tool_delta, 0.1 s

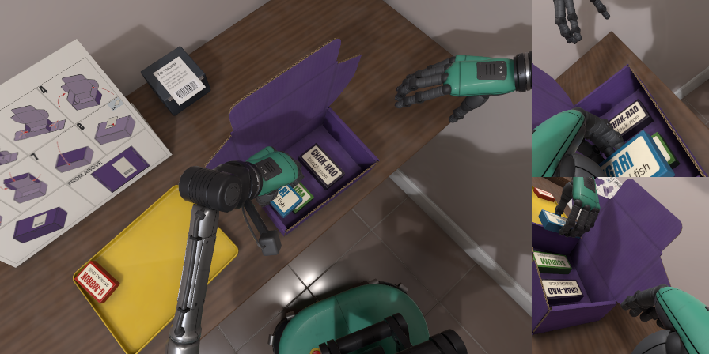R 294 527 302, -26 96 5, -95 -26 18, 96, tips 15 -13 123, 21 106 124, 4 107 126, -12 107 122, -28 102 104. L 6 571 156, 0 100 -1, -79 -1 -62, 44, tips 16 -13 125, 21 -73 125, 4 -73 125, -13 -72 122, -27 -70 110. Base. Camera 1449, -3 95 31, 100 3 0

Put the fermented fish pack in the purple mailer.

R500500500500500500500t500500500i500501500m500501500l499502499 L498443503501499501485t498475495i500514497m500508498r500504499l501502500 B500500500
